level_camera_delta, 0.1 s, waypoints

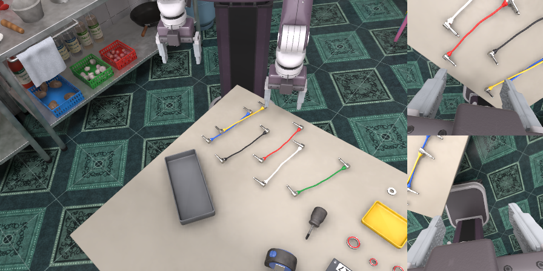R -125 613 774, 0 100 0, -99 0 15, 94. L 168 694 639, 0 100 0, -98 0 19, 80. Camera 832, -7 79 61, 100 9 0

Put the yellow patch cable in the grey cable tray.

R455500509500500500500 L492513518500509500491
